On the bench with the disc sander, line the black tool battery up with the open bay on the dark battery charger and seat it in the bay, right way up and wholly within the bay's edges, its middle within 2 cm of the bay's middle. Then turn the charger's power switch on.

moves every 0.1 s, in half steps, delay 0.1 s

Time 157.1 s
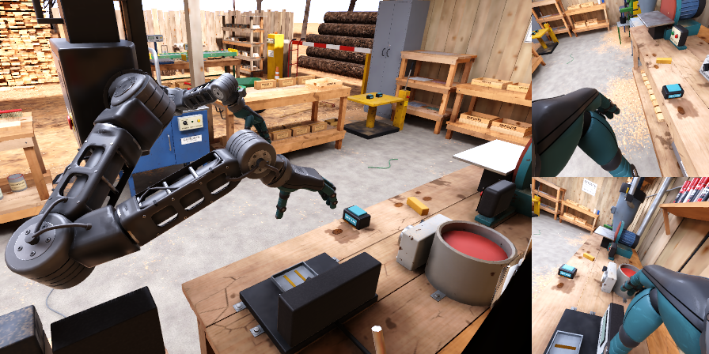C526 R522596408511596525593481531096t515488623i521606624m504606625r487607622e417585353 L493603527514591462432481429096t515512623i521394624m504394625r487393622e402582586

hold
R505494510e514510502 L500500514500498497500
R512484528e540524505 L503498538498496496500
R523470552e571520498 L505498571498492493500
R532458568 L508496596497488489500
R536450578 L507496609497486486500
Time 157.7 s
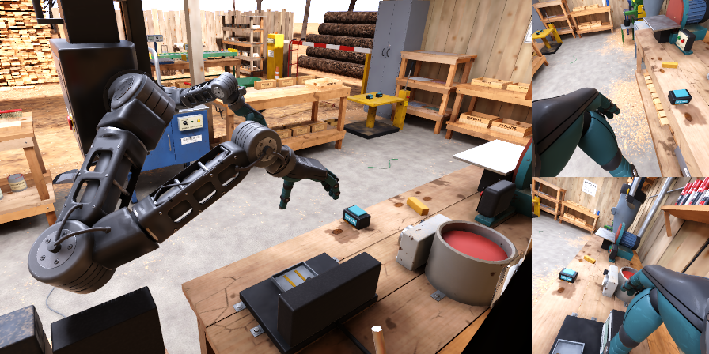C526 R526591415512596525593481531096t515488623i521606624m504606625r487607622e424589353 L494603537519590462434483427096t515512623i521394624m504394625r487393622e398581589

R538448582 L508496614498486484500
R539448584 L509498616498486484500
R539448584e627432491 L509498616498486484500e443484520
R538448582e622416497 L508496614497486486500
R536448584e616404505 L509496616497486486500
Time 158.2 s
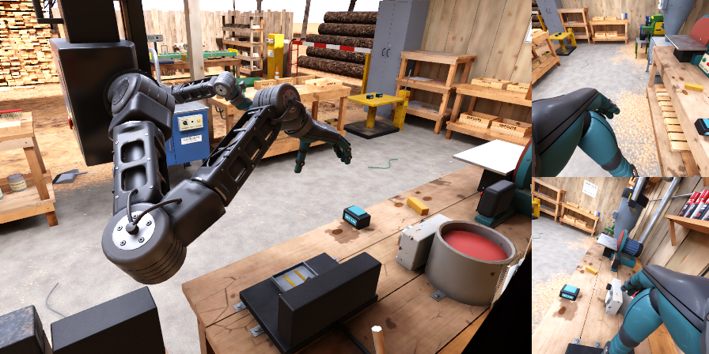C526 R535578436511596524593481531096t515488623i521606624m504606625r487607622e456578349 L497602567535586463442489420096t515512623i521394624m504394625r487393622e382579595

R538448585e609394515 L509496616497486486500
R539448584e597380523 L509496613498486484500
R541448582 L509496616498486484500
R539450584 L509498616498486484500
R539448584 L509498613497486486500
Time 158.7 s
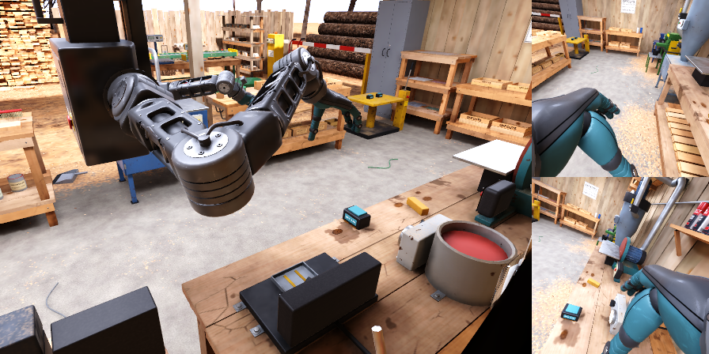C526 R545565458512596524593481531096t515488623i521606624m504606625r487607622e482549353 L500601596550579466451494413096t515512623i521394624m504394625r487393622e372576598

R538446582 L509496613497486486500
R539448581500500500500 L509496604497488486500
R539450581 L507496592498488487500
R535454574e532430571 L505498571500490492500
R529460563 L504498551501492493500
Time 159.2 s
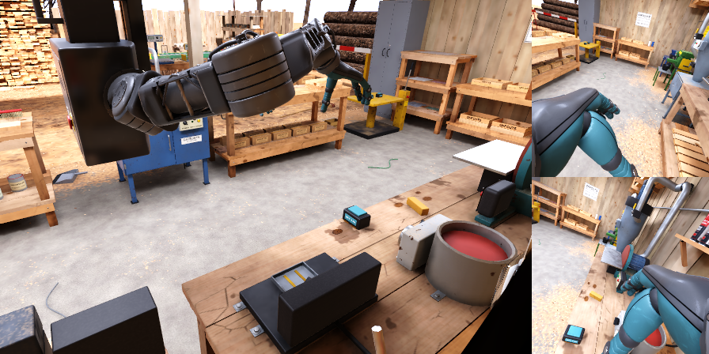C526 R554552479511596524593481531096t515488623i521606624m504606625r487607622e496519370 L502600623562572470460496409096t515512623i521394624m504394625r487393622e372576598

R521470547 L502500530500496494500
R517476535
R509486520
R504494507 L500500500
L500500500
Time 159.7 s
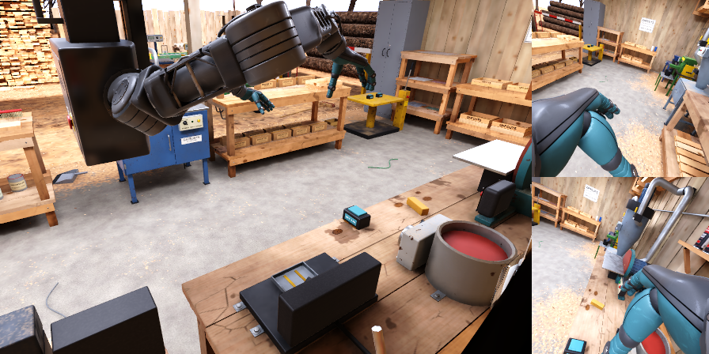C526 R559545489511596525593481531096t515488623i521606624m504606625r487607622e500510382 L503600628565570471462497408096t515512623i521394624m504394625r487393622e373576598

hold
hold
B500500497
B499500488
B497500475
B495500461
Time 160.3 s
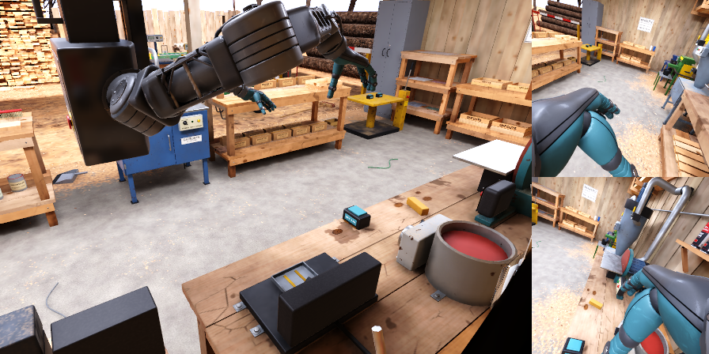C526 R559545485512596524594481529096t515488623i521606624m504606625r487607622e499510381 L506600626564570470460497408096t515512623i521394624m504394625r487393622e374576598

B493500449
B492500439
B491499431
B491498425
B490498421
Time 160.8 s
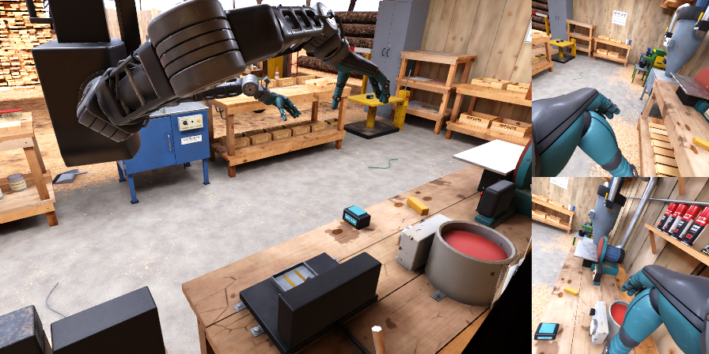C526 R556545449517596522598481510096t515488623i521606624m504606625r487607622e478510361 L533600598557570457442497419096t515512623i521394624m504394625r487393622e396576597

B490498419
B490497419
B491496422
B492496426
B493496433
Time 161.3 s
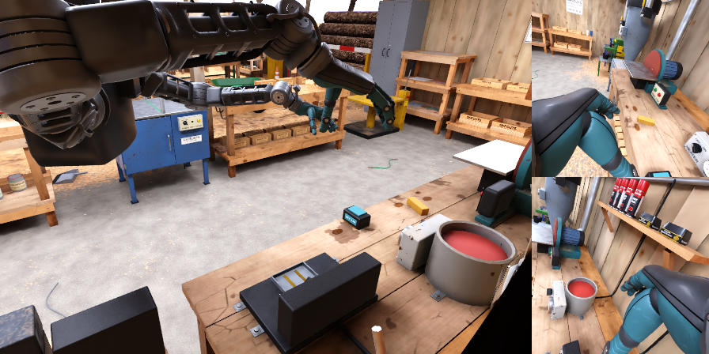C526 R541545400522596516596481482096t515488623i521606624m504606625r487607622e441510337 L560600549542570443422497438096t515512623i521394624m504394625r487393622e429576588

B494496442
B495497453
B496498465
B498498478
B499499490
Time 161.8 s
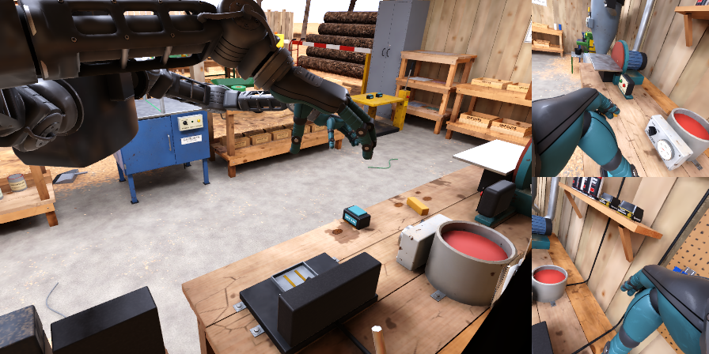C526 R525545372525596512592481465096t515488623i521606624m504606625r487607622e413510327 L570600516532571437412497453096t515512623i521394624m504394625r487393622e450576575

hold
R500502503
hold
hold
hold
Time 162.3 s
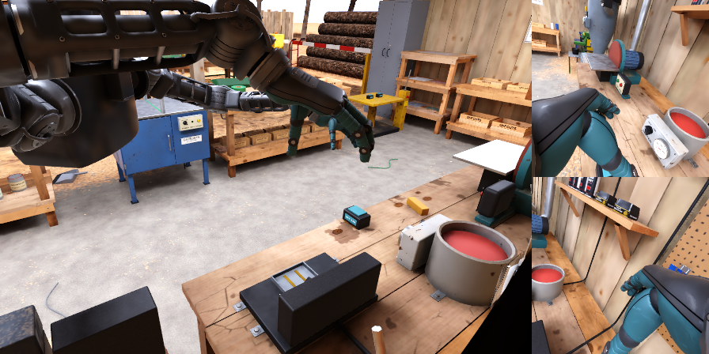C526 R525545371525596512591481464096t515488623i521606624m504606625r487607622e411510326 L571600514531570436412497453096t515512623i521394624m504394625r487393622e451576574

hold
R500506500e500506500 L500506500e500506500
R500518500e500518500 L500518500e500518500
R500534500e500534500 L500534500e500534500
R500546500e500544500 L500546500e500544500
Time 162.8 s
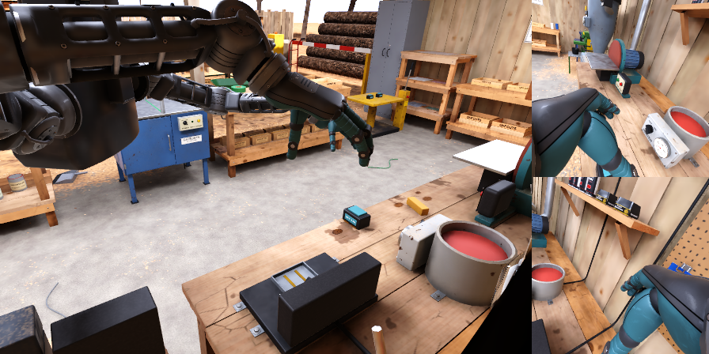C526 R525548371525596512592481464096t515488623i521606624m504606625r487607622e411511326 L571602514531570436411497454096t515512623i521394624m504394625r487393622e451577574

R500554500e500548500 L500554500e499550499
R500554500e500548500 L500554500e499548499
R500550500e499548499 L500550500e499546499
R500546500e500546500 L500546500e500544500
R500544500e500544500 L500544500e500544500
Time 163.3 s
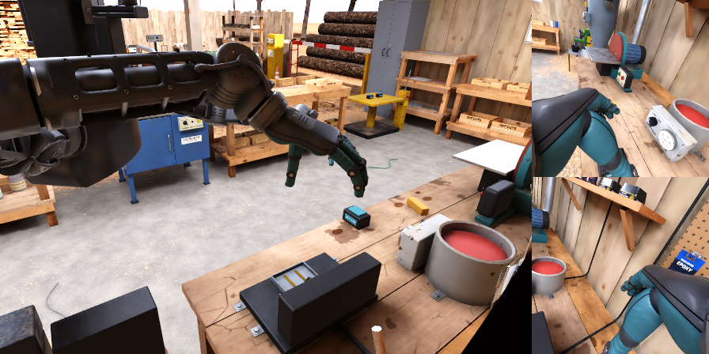C526 R525561371525596512592481464096t515488623i521606624m504606625r487607622e411523326 L570615514531570436411497454096t515512623i521394624m504394625r487393622e451589574

R500544500e500544500 L500544500e500544500
R500542500e500544500 L500542500e500544500
R500542500e500544500 L500542500e500544500
R500542500e500542500 L500542500e500544500
R500542500e500542500 L500542500e500542500
